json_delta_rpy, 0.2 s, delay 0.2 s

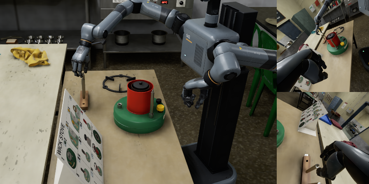R 670 -189 180, -1 0 -100, 76 64 -1, 33, tips 17 22 123, 26 71 124, 6 72 124, -13 40 66. L 401 452 315, 1 0 -100, -51 86 -1, 10, tips 16 -34 124, 25 -60 125, 6 -59 125, -13 -40 66. Camera 1021 1336 976, -35 -79 -51, -92 38 4

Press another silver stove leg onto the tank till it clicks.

{"right": {"position": {"x": -0.5, "y": -0.6, "z": -17.7}, "grip": 0.26, "thumb": {"thumb_x": -0.1, "thumb_y": 5.2, "thumb_z": 0.0}, "index": {"index_x": 0.3, "index_y": -4.1, "index_z": 0.0}, "middle": {"middle_x": 0.0, "middle_y": -4.3, "middle_z": 0.0}}}
